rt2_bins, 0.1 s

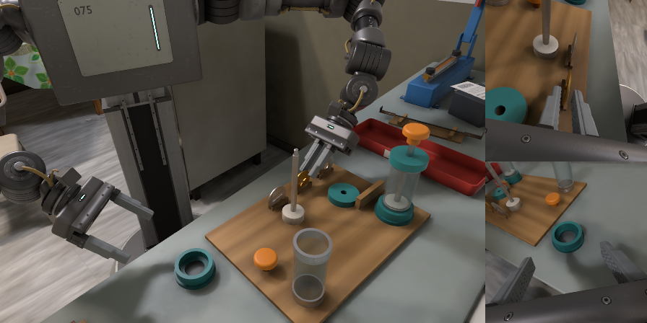R 512 -60 90, 42 73 -54, 87 -50 0, 92. L 431 335 56, 25 -70 -67, -94 -34 0, 16. Camera 988 -2 544, -78 25 -58, 34 94 -5

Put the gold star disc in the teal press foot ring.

0 128 128 128 128 128 128 42 128 128 128 128 128 128 255
